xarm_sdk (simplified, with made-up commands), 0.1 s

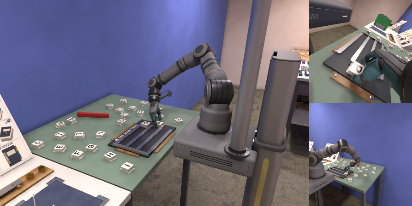R 364 -82 24, -35 0 -94, 1 100 0, 24, tips 12 14 104, 13 64 106, 5 38 53. Base. Camera -128 996 587, 40 -84 -35, -90 -44 3
arm.set_servo_cartesian([363.9, -82.0, 24.3, -179.8, -20.2, 179.2])
arm.set_gripper_position(255)
arm.move_thumb(12.1, 13.9, 104.4)
arm.move_index(12.6, 63.6, 105.7)
arm.move_middle(5.3, 37.7, 53.3)
base.move(0.0, 0.0, 0.0)

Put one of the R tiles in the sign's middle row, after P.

arm.set_servo_cartesian([364.9, -61.1, 25.0, -179.8, -20.2, 179.2])
arm.set_gripper_position(334)
arm.move_thumb(12.2, 8.5, 104.3)
arm.move_index(12.6, 69.6, 105.7)
arm.move_middle(5.3, 36.6, 58.3)
base.move(-0.1, 0.0, 0.0)
